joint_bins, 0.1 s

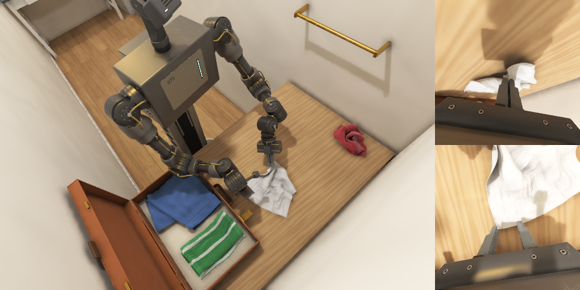R joints 20 -3 -25 94 44 -113 81, 499 -109 835, 3 21 -98, 99 -13 0, 40. L joints 20 17 -29 103 -60 -56 30, 513 76 836, 45 -41 -79, 86 43 27, 2. Torso joints 810. Base. Camera 749 -359 1927, -41 28 -87, 74 66 -14

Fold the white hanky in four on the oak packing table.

126 127 130 126 128 131 126 94 128 128 128 128 128 128 128 0 128 128 128 128
